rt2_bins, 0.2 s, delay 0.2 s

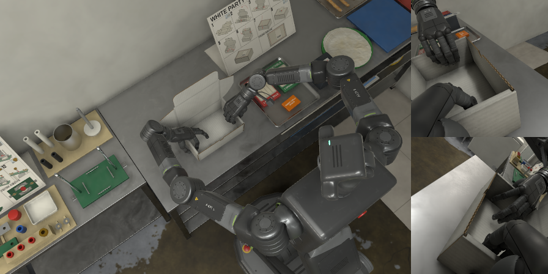R 491 -38 858, 0 7 -100, -1 100 7, 10, tips 16 35 124, 20 59 125, 5 59 125, -12 59 121, -27 60 109. L 497 188 841, -37 -7 -93, 7 99 -10, 48, tips 13 -27 125, 24 -55 123, 2 -126 119, -13 -124 113, -41 -110 98. Base. Camera -43 423 2261, 36 -20 -91, -58 -81 -5

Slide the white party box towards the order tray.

0 129 130 147 128 128 124 122 127 121 128 129 135 128 127 135 128 128 139 128 129 134 128 128 129 142 129 118 132 76 128 128 128 127 122 128 129 133 130 128 131 130 131 130 130 128 128 128
